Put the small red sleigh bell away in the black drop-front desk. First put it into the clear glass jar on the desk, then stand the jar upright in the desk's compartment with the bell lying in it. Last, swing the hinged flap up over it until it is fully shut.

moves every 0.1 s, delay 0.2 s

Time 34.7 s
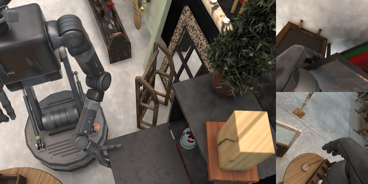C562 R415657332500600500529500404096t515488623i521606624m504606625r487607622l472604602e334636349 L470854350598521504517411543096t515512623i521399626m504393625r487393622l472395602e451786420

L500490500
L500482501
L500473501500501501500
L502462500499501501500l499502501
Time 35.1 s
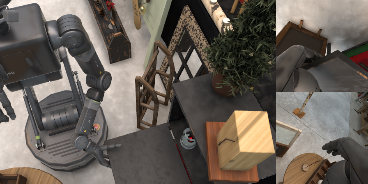C562 R415657332500600500529500404096t515488623i521606624m504606625r487607622l472604602e334636349 L470852350598521504517411543096t515512623i521399626m504393625r487393622l472395602e452786421

L506452500499501500500i500496499l499504503
L508447501499501500500i500495498l498505503
L510445501499501501500i500495498l498505503e521494509
L513445503499501501500l498504503e523492507
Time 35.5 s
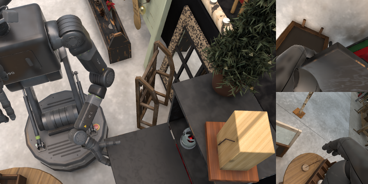C562 R415657332500600500529500404096t515488623i521606624m504606625r487607622l472604602e334636349 L470837350597522501520411542096t515512623i521396625m504393625r487393622l473392600e457785426

L516445504499502501500l498505503
L519447505i500496499l499505503
L522449506499501501500l499506503
L525450507499502501500l499506503
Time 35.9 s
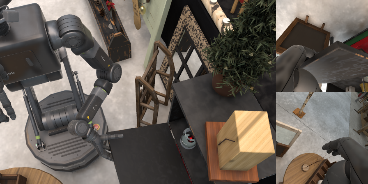C562 R415657332500600500530500404096t515488623i521606624m504606625r487607622l472604602e334636349 L475815351597525498523412541096t515512623i521395624m504393625r487393622l471394601e466781429

L528452508499502501500i500501500r500501500
L531454510499502500500i500502501r500502500l500506503
L533456511499502500500l500505503
L535459511499501501500m499502500r500503501
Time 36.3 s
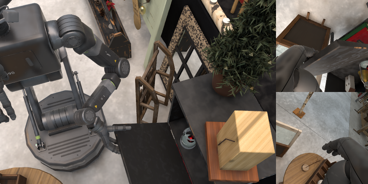C562 R415657332500600500529500404096t515488623i521606624m504606625r487607622l472604602e334636349 L486796354596527495526412540096t515512623i521393623m505392625r488391621l471396602e477776432

L537462512499501501500m499504500r500504501l500504502
L539466513499502501500i500502501
L542468514500502500500m499505501r499504501l500499499e523474522
L544471514500502500500m499505501l500495497e520474524
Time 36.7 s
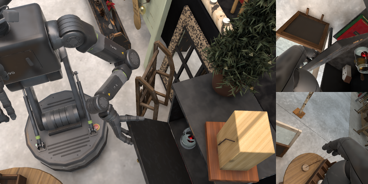C562 R415657332500600500529500404096t515488623i521606624m504606625r487607622l472604602e334636349 L500781359595529491530413540096t515512623i521392623m504391624r488392621l471401605e489766438

L546474515500502501500i499504501m500506501l500494497e517474526
L547478515500502501500e512475527
L547482515i499505502m500505501r501499500e507480525
L543486514500501500500m500504501r501498500e502486520
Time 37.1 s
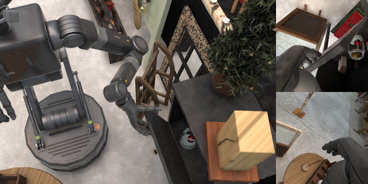C562 R415657332500600500529500404096t515488623i521606624m504606625r487607622l472604602e334637349 L519770364594531488533414538096t515512623i521392623m503393625r487395622l471396602e496756448

L538490513i500505502
L530492510m501502501
L521495507m501500501
L513497504m500497500
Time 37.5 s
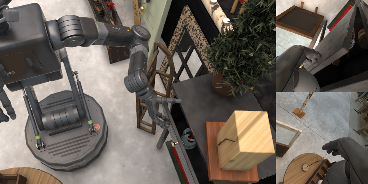C562 R415657332500600500530500404096t515488623i521606624m504606625r487607622l472604602e334636349 L536765370594531486534414538096t515512623i520394624m503397626r488393622l471395602e496751454

L508498502
L506499502i501501500m500497499
L505499502
L505499502i501498499
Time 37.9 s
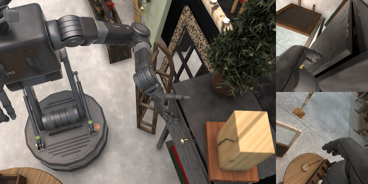C562 R415657332500600500529500404096t515488623i521606624m504606625r487607622l472604602e334636349 L541764371594531486534414538096t515512623i521397625m504395626r488393622l471395602e497750455

L504499501i500495499
L503499501i500495498
Li500496499
hold
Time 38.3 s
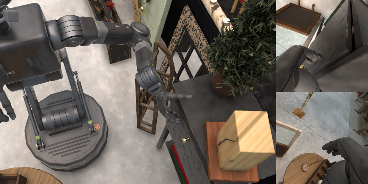C562 R415657332500600500529500404096t515488623i521606624m504606625r487607622l472604602e334636349 L543764372594531486534414538096t515512623i521395625m504393625r488393622l471395602e496750456

Li501500500
hold
hold
Li501502501
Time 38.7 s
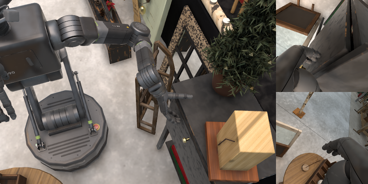C562 R415657332500600500529500404096t515488623i521606624m504606625r487607622l472604602e334636349 L544764372594531486534414538096t515512623i521392623m504393625r488393622l471395602e496750456

L500498499
Li501503501
hold
L499499499
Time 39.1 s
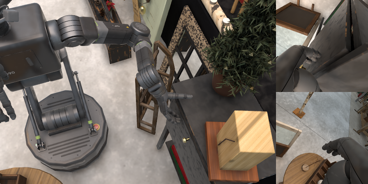C562 R415657332500600500529500404096t515488623i521606624m504606625r487607622l472604602e334636349 L544764372594531486534414538096t515512623i521392623m504393625r488393622l471395602e496750456

Li500504501
hold
hold
Li499505501
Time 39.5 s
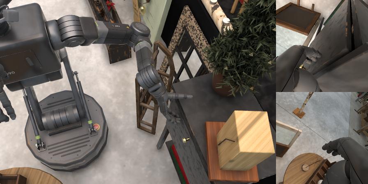C562 R415657332500600500529500404096t515488623i521606624m504606625r487607622l472604602e334636349 L544764372594531486534414538096t515512623i522393624m504393625r488393622l471395602e497750456

Li499506502
Li499508503
Li500510503
Li500509502
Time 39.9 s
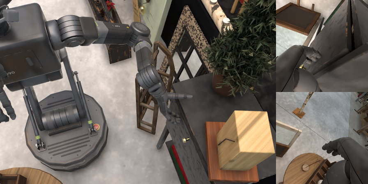C562 R415657332500600500529500404096t515488623i521606624m504606625r487607622l472604602e334636349 L544764372594531486534414538096t515512623i521395624m504393625r488393622l471395602e497750456

hold
Li500508502
Li500509503
Li500510503
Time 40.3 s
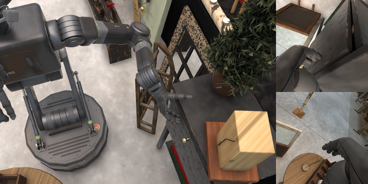C562 R415657332500600500529500404096t515488623i521606624m504606625r487607622l472604602e334636349 L543764372594531486534414538096t515512623i520398625m504393625r488393622l471395602e497750456

Li501510502
L502499500500500499500i501509502
Li501508501
Li501507501
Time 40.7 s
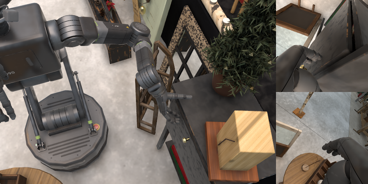C562 R415657332500600500529500404096t515488623i521606624m504606625r487607622l472604602e334636349 L543764372594532486535414538096t515512623i520399626m504393625r488393622l471395602e496750456

hold
L501498500i501508502
L497498499i501509502
L490497497i500510502
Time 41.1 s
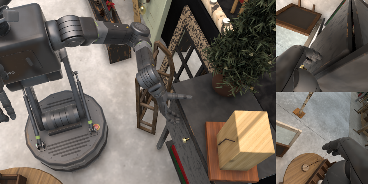C562 R415657332500600500530500404096t515488623i521606624m504606625r487607622l472604602e334636349 L543764372594532485535414538096t515512623i521399625m504393625r488393622l471395602e496750456

L479496493i500508502
L469496489i500502501
L463495487i500491499
L463496488i500487497e505503485
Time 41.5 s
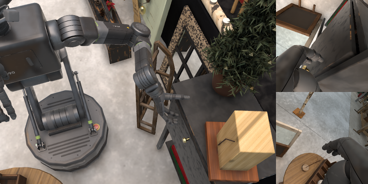C562 R416657333500600500530500404096t515488623i521606624m504606625r487607622l472604602e334636349 L538763370594531486534414538096t515512623i521408627m504393625r488393622l471395602e498750454

L472496491
L483498494i500494498
L492498497
hold
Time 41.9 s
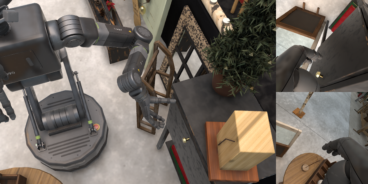C562 R415657332500600500529500404096t515488623i521606624m504606625r487607622l472604602e334637349 L525762366594531486534414538096t515512623i521396625m504393625r488393622l471395602e499750448

hold
hold
hold
hold
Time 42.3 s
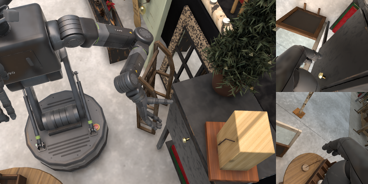C562 R415657332500600500530500404096t515488623i521606624m504606625r487607622l472604602e334637349 L524762366594531486534414538096t515512623i521396625m504393625r488393622l471395602e500750448

hold
hold
hold
hold
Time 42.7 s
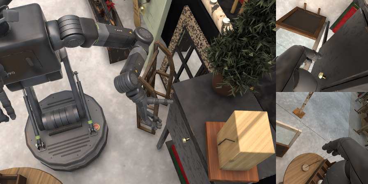C562 R415657332500600500529500404096t515488623i521606624m504606625r487607622l472604602e334637349 L524762366594531486534414538096t515512623i521396625m504393625r488393622l471395602e500750448

hold
hold
hold
hold
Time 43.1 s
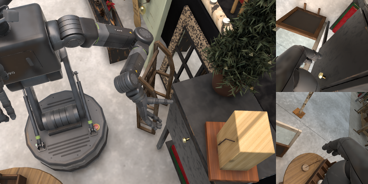C562 R415657332500600500529500404096t515488623i521606624m504606625r487607622l472604602e334637349 L524762366594531486534414538096t515512623i521396625m504393625r488393622l471395602e500750448

hold
hold
hold
hold
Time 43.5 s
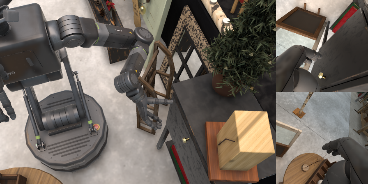C562 R415657332500600500529500404096t515488623i521606624m504606625r487607622l472604602e334637349 L524762366594531486534414538096t515512623i521396625m504393625r488393622l471395602e500750448

hold
hold
hold
hold
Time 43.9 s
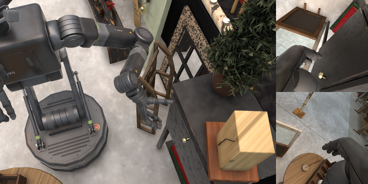C562 R415657332500600500529500404096t515488623i521606624m504606625r487607622l472604602e334637349 L524762366594531486534414538096t515512623i521396625m504393625r488393622l471395602e500750448

hold
hold
hold
hold
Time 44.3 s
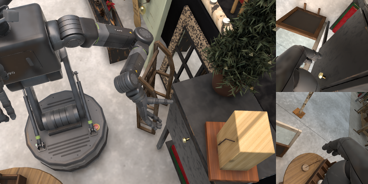C562 R415657332500600500529500404096t515488623i521606624m504606625r487607622l472604602e334637349 L524762366594531486534414538096t515512623i521396625m504393625r488393622l471395602e500750448

hold
hold
hold
hold
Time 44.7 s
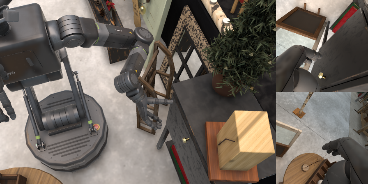C562 R415657332500600500529500404096t515488623i521606624m504606625r487607622l472604602e334637349 L524762366594531486534414538096t515512623i521396625m504393625r488393622l471395602e500750448

done
